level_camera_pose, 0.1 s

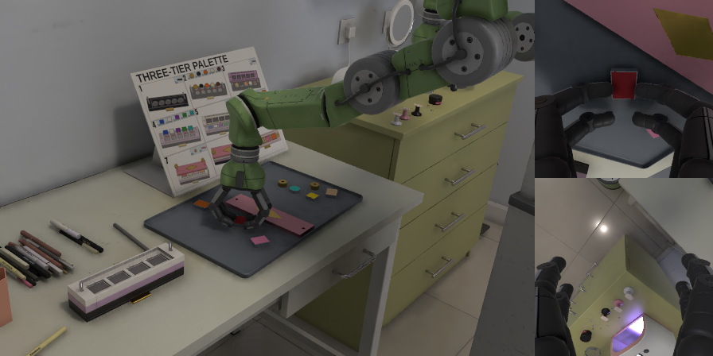R 425 451 1522, 0 100 0, -100 0 -2, 126, tips 18 -74 147, 18 74 147, -18 74 147, -18 -74 147. L -17 684 1155, -2 99 -12, 99 0 -15, 20, tips 18 18 131, 18 -19 131, -18 -18 131, -18 18 131. Base. Camera 695, 3 44 90, 100 -6 0
R606613631500600500400500498126t500500500i500500500m500500500r500500500 L496671539498599488599500485020t500500500i500500500m500500500r500500500 B500500500

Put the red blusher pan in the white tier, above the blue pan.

Lt500501498i500503498m500502498r500498498
